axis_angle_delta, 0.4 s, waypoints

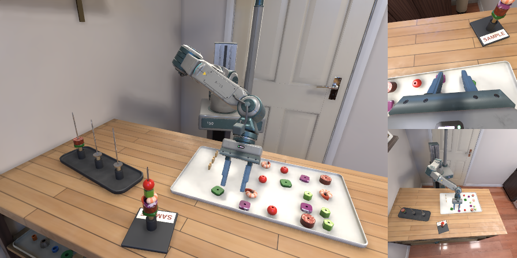R 752 -3 67, 54 -20 -82, -35 -94 0, 44. Camera 1259 -88 471, -90 -5 -42, -7 100 3

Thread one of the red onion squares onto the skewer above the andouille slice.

position: 1.5 3.8 -0.1; rotation: 0.00 0.00 1.00 1.5
